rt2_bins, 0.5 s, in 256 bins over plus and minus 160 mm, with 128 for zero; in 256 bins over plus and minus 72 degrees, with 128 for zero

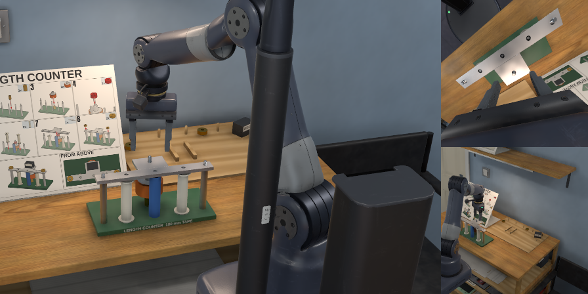R 483 180 1029, -3 2 -100, 28 96 1, 65. Base. Camera -951 588 1805, 82 -33 -46, -35 -94 6

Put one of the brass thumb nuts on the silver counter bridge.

0 194 123 111 132 137 67 150 128 128 128
